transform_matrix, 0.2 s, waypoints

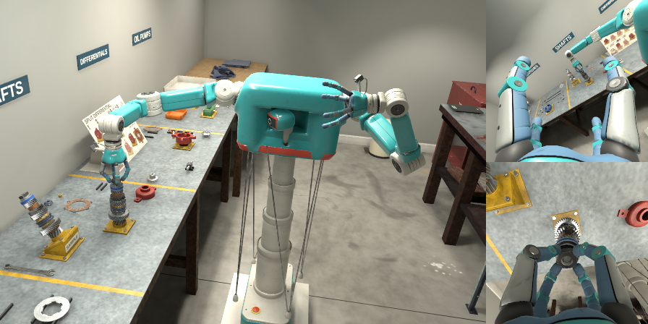R 440 -599 212, 0 0 -100, -56 83 0, 31, tips 0 -22 123, 21 0 123, 0 23 123, -21 0 123. L 416 116 566, 2 -99 -14, -99 -4 12, 126, tips 0 73 123, 73 0 123, 0 -73 123, -73 0 123. Base. Camera 1713 26 957, -90 -11 -43, -15 99 6
right matrix: -0.831 -0.556 0.002 0.440 -0.556 0.831 0.005 -0.599 -0.005 0.003 -1.000 0.212; gripper: 0.031; thumb: 0.000 -0.022 0.123; index: 0.021 0.000 0.123; middle: 0.000 0.023 0.123; ring: -0.021 0.000 0.123
left matrix: 0.125 -0.992 0.022 0.416 -0.139 -0.039 -0.989 0.116 0.982 0.121 -0.143 0.566; gripper: 0.126; thumb: 0.000 0.073 0.123; index: 0.073 0.000 0.123; middle: 0.000 -0.073 0.123; ring: -0.073 0.000 0.123
base: 0.000 0.000 0.000

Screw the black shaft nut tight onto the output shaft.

right matrix: -0.994 -0.110 0.003 0.439 -0.110 0.994 0.003 -0.598 -0.004 0.003 -1.000 0.211; gripper: 0.014; thumb: 0.000 -0.010 0.116; index: 0.002 0.000 0.113; middle: 0.000 0.002 0.112; ring: -0.002 0.000 0.113
left matrix: 0.125 -0.992 0.022 0.416 -0.139 -0.039 -0.989 0.116 0.982 0.120 -0.143 0.566
